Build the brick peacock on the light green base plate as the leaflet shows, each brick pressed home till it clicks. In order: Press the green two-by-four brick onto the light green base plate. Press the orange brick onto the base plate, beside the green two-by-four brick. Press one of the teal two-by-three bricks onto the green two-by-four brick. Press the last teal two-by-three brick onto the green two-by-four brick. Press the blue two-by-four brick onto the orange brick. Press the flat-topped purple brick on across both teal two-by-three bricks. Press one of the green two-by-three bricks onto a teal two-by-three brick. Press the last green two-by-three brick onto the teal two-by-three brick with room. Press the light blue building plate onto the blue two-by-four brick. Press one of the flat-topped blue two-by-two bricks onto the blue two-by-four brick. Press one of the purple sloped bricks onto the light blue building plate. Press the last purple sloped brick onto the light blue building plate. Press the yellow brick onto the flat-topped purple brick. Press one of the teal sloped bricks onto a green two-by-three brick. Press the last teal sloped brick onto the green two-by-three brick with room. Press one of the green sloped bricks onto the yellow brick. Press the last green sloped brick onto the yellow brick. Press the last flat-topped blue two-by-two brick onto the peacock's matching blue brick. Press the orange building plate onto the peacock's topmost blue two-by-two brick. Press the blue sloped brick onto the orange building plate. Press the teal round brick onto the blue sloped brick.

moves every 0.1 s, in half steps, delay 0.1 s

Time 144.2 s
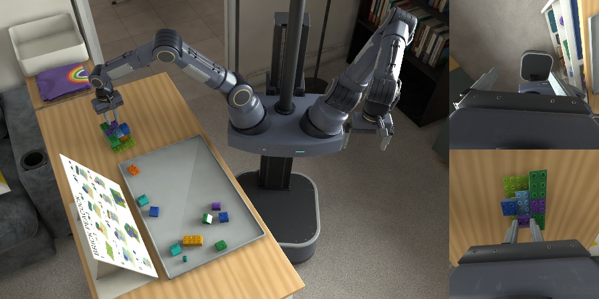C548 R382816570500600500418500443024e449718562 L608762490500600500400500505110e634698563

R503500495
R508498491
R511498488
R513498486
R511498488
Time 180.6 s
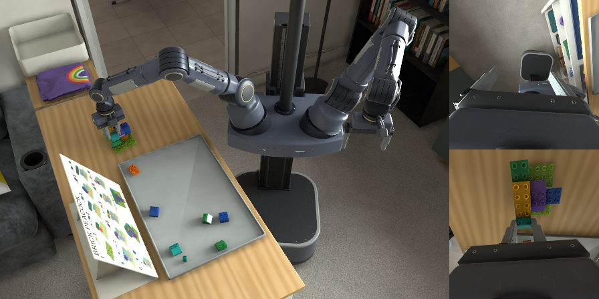C548 R387816550500600500581500559031e456720542 L608762489500600500400500505110e634698563

R502504501
R503506503
R503506503
R503510503499500498500
R503516503
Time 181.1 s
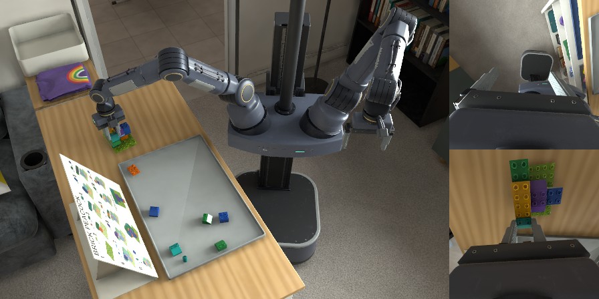C548 R387817550500600500581500558031e455721542 L608762489500600500400500505110e634698563

R503520503
R503516503
hold
hold
R503508503
R502500501500500500512
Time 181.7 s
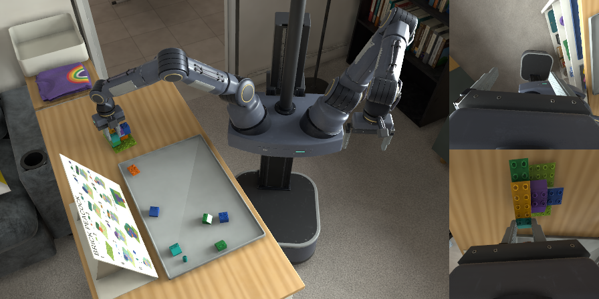C548 R387817550500600500581500559031e455721542 L608762489500600500400500505110e634698563

R502498501
hold
hold
hold
hold
R505478496500500500506
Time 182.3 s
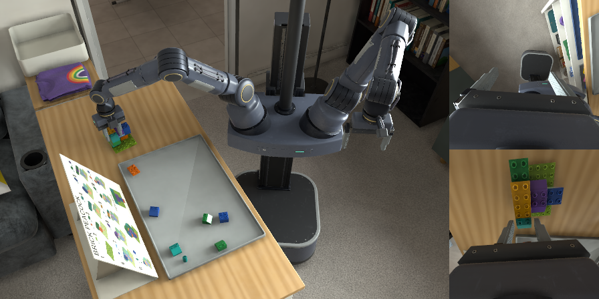C548 R387817550500600500581500558048e455721542 L607762489500600500400500505110e634698563

R511460486
R525462464500502500500
R539478441
R550490421e545482474
R557496410500502500500e547486469
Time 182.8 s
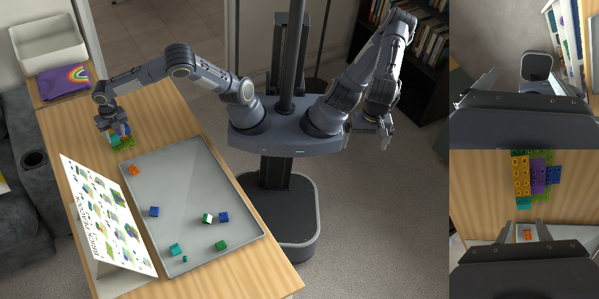C548 R394811538500600500582500558049e464715539 L608762490500600500400500505110e634698563

R560498405e547488469
R558500408500502500500
R560502405
R558504408500502500500
R560504405
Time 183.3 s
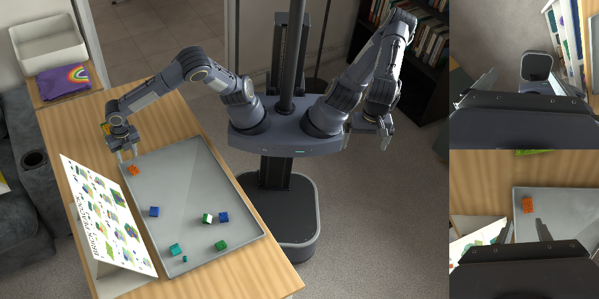C548 R412811510500600501583500556049e476714531 L608762490500600500400500505110e634698563

R558506406498502499500
R558508406498502499500
R558510406
R558510408500502500500
R557512408
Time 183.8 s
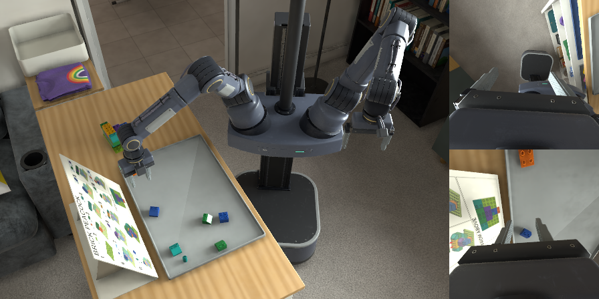C548 R426814487500600500584500555049e486718521 L608762489500600500400500505110e635698563

R557514408498502501500
R557516408498502501500
R558516406500502500500e534544453
R557518408500502500500
R558522406
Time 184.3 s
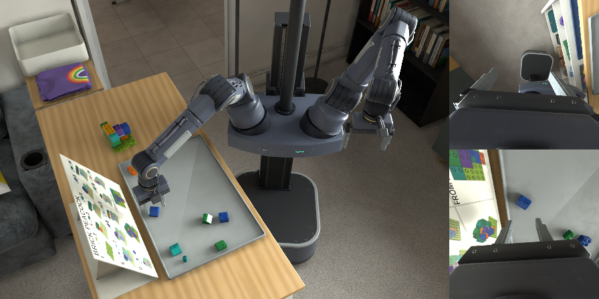C548 R442818461500600501585500553049e494728510 L608762489500600500400500505110e635698563

R555522409498502499500
R552522414
R552522416500502500500
R542518431500502500500
R527514457
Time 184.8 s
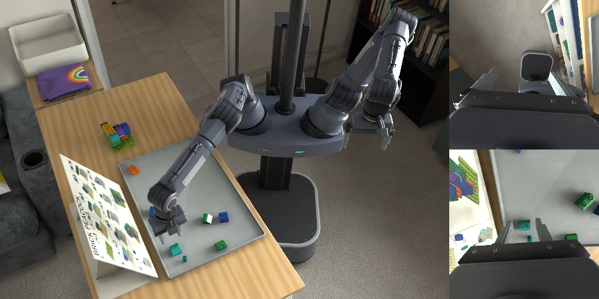C548 R456825439500600501586500552049e498742500 L608762489500600500400500505110e635698563

R515506479
hold
hold
hold
hold
hold
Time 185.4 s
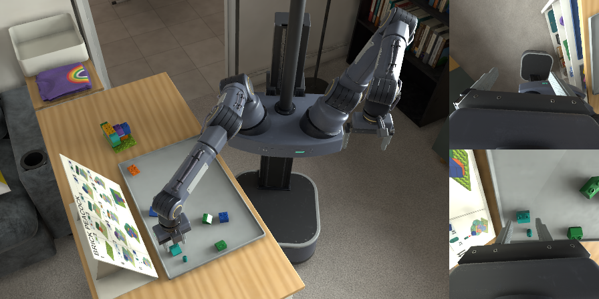C548 R458826436500600500586500552049e498745499 L608762490500600500400500505110e635698563

R498498501
R496498501
hold
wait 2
R501514502
R503530503
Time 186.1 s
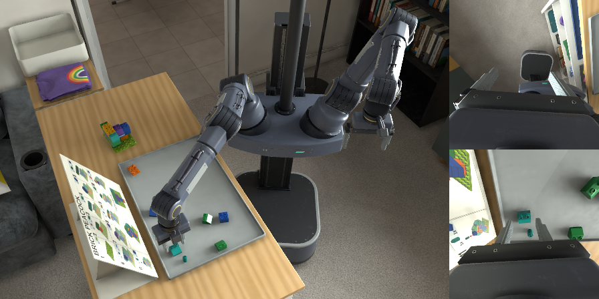C548 R457826436500600500586500552049e497746499 L608762490500600500400500505110e635698563

R501532504
R501524502
R501512502
hold
R501498502
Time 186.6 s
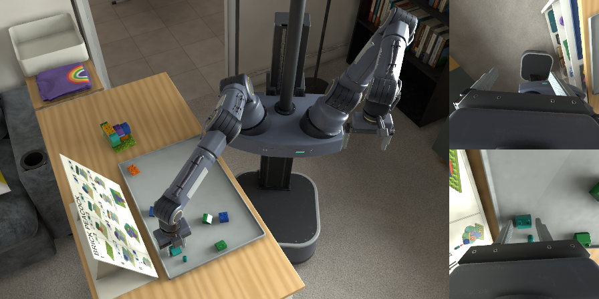C548 R457832436500600500586500552049e497748498 L608762490500600500400500505110e635698563

R501498502500498500460
R501498502500498500460
R501498502500500500460
hold
R501498502498500501460
R501500502498500501468
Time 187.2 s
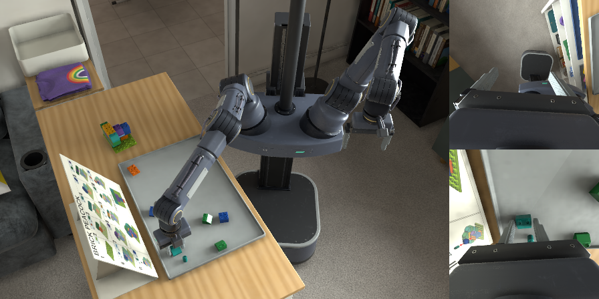C548 R457832436500600500585500552031e497748498 L608762490500600500400500505110e635698563

R501500502500500500500
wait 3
R501502502
hold
hold
R499478502
